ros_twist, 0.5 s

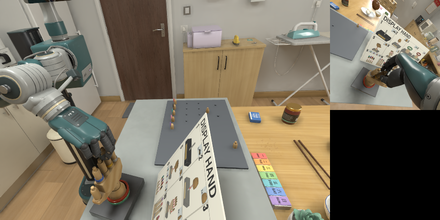R 326 -537 203, 1 2 -100, 93 -36 0, 7, tips 15 36 124, 23 60 125, 6 56 125, -10 42 56, -22 42 51. Base. Camera 498 -838 513, -1 83 -55, 100 -5 -9

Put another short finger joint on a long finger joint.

twist: {linear: {x: 0.001, y: 0.001, z: 0.000}, angular: {x: 0.00, y: 0.00, z: 0.00}}
gripper: {position: 0.008}
thumb: {thumb_x: -0.002, thumb_y: -0.018, thumb_z: 0.005}
index: {index_x: 0.002, index_y: 0.012, index_z: 0.003}
middle: {middle_x: 0.000, middle_y: 0.008, middle_z: 0.002}
ring: {ring_x: 0.000, ring_y: 0.000, ring_z: 0.000}
little: {little_x: 0.000, little_y: 0.000, little_z: 0.000}
cmd_vel: {linear: {x: 0.000, y: 0.000}, angular: {z: 0.000}}
